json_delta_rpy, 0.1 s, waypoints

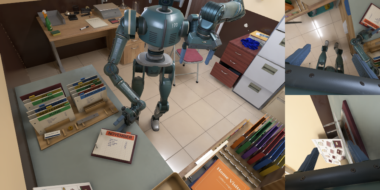R 586 -270 69, 73 -67 -9, -1 12 -99, 76. L 492 86 489, 0 0 -100, 0 -100 0, 110. Base. Camera 1089 -203 889, -68 8 -73, 4 100 8

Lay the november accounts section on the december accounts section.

{"right": {"position": {"x": -15.4, "y": 23.8, "z": 10.2}, "rotation": {"roll": 0.0, "pitch": 0.2, "yaw": 0.3}}, "left": {"position": {"x": -0.1, "y": 0.2, "z": -0.2}}, "base": {"forward": -0.5, "left": -0.4, "turn_left": 0.0}}
